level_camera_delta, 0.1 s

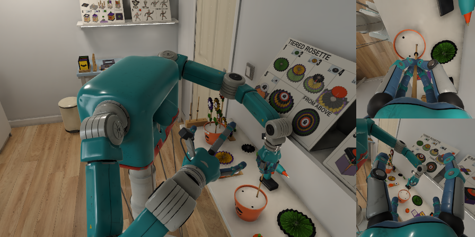R 99 376 481, 51 7 86, 79 37 -49, 126, tips 0 -73 123, 72 0 123, 0 72 123, -72 0 123. L 354 703 751, -3 100 7, 72 -3 70, 1, tips 0 7 123, 7 0 123, 0 -7 123, -7 0 123. Base. Camera 953, 1 52 85, 100 -1 0

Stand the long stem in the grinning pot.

R500500500 L500510501500500500499t500491495i487502493m500513493r514502492 B500500500
